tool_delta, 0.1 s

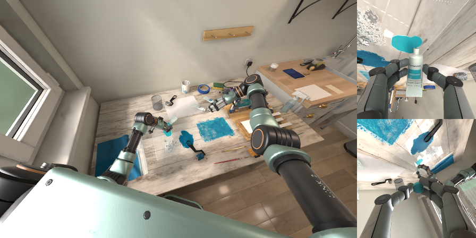R 183 501 476, -76 65 -3, -26 -35 -90, 9, tips 0 -12 145, 12 13 145, -12 15 145. L -77 677 469, 44 81 38, -63 -3 78, 25, tips 0 19 145, 12 -22 146, -12 -24 146. Base. Head 14 52. Camera 726, 0 79 61, 100 0 0

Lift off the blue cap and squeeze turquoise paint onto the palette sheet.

R500500500500500500491t500527485i500480491m500476489 L505499496500500500485t500473487i500522492m500522492 B500500500
